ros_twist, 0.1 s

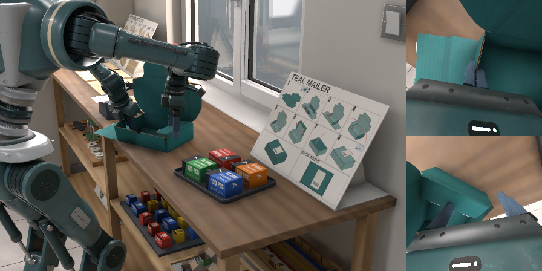R 430 -199 76, -5 7 -100, -70 -72 -2, 103. L 468 21 18, 43 0 -90, -1 -100 0, 2. Base. Camera -821 -1225 669, 76 55 -36, 58 -81 -1

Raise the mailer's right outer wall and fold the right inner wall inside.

right_twist: {linear: {x: -0.031, y: 0.023, z: 0.004}, angular: {x: -0.06, y: 0.03, z: -0.69}}
right_gripper: {position: 0.106}
left_twist: {linear: {x: 0.000, y: 0.000, z: 0.000}, angular: {x: 0.00, y: 0.00, z: 0.00}}
left_gripper: {position: 0.000}
cmd_vel: {linear: {x: 0.000, y: 0.000}, angular: {z: 0.00}}
